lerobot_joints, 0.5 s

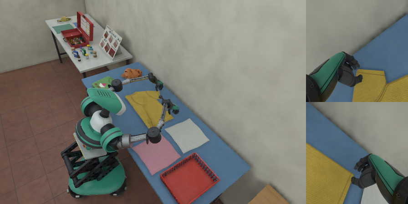R joints 133 35 -100 79 79 -68 46, 733 -148 67, -1 -2 -100, 100 1 -1, 26, tips 15 27 124, 21 67 126, 4 69 125, -12 69 122, -28 71 109. L joints 124 20 -89 44 78 -67 26, 818 177 63, -1 0 -100, -100 -1 1, 26, tips 15 -28 124, 21 -68 125, 4 -68 125, -12 -69 122, -28 -71 109. Torso joints 54. Base. Camera -182 -1004 1395, 45 56 -70, 82 -56 7
{"right_j1.pos": 133.4, "right_j2.pos": 34.8, "right_j3.pos": -99.6, "right_j4.pos": 78.7, "right_j5.pos": 78.5, "right_j6.pos": -68.3, "right_j7.pos": 46.4, "right_grip.pos": 27, "right_thumb_x.pos": 15.4, "right_thumb_y.pos": 26.9, "right_thumb_z.pos": 124.4, "right_index_x.pos": 20.8, "right_index_y.pos": 67.4, "right_index_z.pos": 125.6, "right_middle_x.pos": 3.8, "right_middle_y.pos": 68.7, "right_middle_z.pos": 125.2, "right_ring_x.pos": -12.4, "right_ring_y.pos": 68.7, "right_ring_z.pos": 121.8, "right_little_x.pos": -27.6, "right_little_y.pos": 70.6, "right_little_z.pos": 109.4, "left_j1.pos": 124.4, "left_j2.pos": 20.1, "left_j3.pos": -88.8, "left_j4.pos": 43.6, "left_j5.pos": 77.6, "left_j6.pos": -66.7, "left_j7.pos": 26.1, "left_grip.pos": 27, "left_thumb_x.pos": 15.1, "left_thumb_y.pos": -27.5, "left_thumb_z.pos": 123.8, "left_index_x.pos": 20.6, "left_index_y.pos": -67.6, "left_index_z.pos": 125.2, "left_middle_x.pos": 4.2, "left_middle_y.pos": -68.5, "left_middle_z.pos": 124.9, "left_ring_x.pos": -12.3, "left_ring_y.pos": -68.6, "left_ring_z.pos": 121.9, "left_little_x.pos": -27.6, "left_little_y.pos": -70.6, "left_little_z.pos": 108.9, "t1.pos": 53.7, "forward.pos": 0.0, "left.pos": 0.0, "turn_left.pos": 0.0}

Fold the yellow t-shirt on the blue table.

{"right_j1.pos": 130.4, "right_j2.pos": 36.4, "right_j3.pos": -100.4, "right_j4.pos": 81.9, "right_j5.pos": 75.4, "right_j6.pos": -65.7, "right_j7.pos": 49.5, "right_grip.pos": 28, "right_thumb_x.pos": 15.4, "right_thumb_y.pos": 25.9, "right_thumb_z.pos": 124.6, "right_index_x.pos": 20.9, "right_index_y.pos": 67.5, "right_index_z.pos": 125.7, "right_middle_x.pos": 3.8, "right_middle_y.pos": 68.4, "right_middle_z.pos": 125.2, "right_ring_x.pos": -12.5, "right_ring_y.pos": 68.6, "right_ring_z.pos": 121.8, "right_little_x.pos": -27.5, "right_little_y.pos": 70.4, "right_little_z.pos": 109.4, "left_j1.pos": 121.5, "left_j2.pos": 21.3, "left_j3.pos": -89.0, "left_j4.pos": 45.3, "left_j5.pos": 76.1, "left_j6.pos": -64.2, "left_j7.pos": 27.3, "left_grip.pos": 27, "left_thumb_x.pos": 15.4, "left_thumb_y.pos": -26.2, "left_thumb_z.pos": 124.7, "left_index_x.pos": 21.5, "left_index_y.pos": -67.6, "left_index_z.pos": 125.2, "left_middle_x.pos": 4.2, "left_middle_y.pos": -67.5, "left_middle_z.pos": 124.9, "left_ring_x.pos": -12.3, "left_ring_y.pos": -68.5, "left_ring_z.pos": 121.9, "left_little_x.pos": -27.5, "left_little_y.pos": -70.4, "left_little_z.pos": 108.8, "t1.pos": 53.7, "forward.pos": 0.0, "left.pos": 0.0, "turn_left.pos": 0.0}
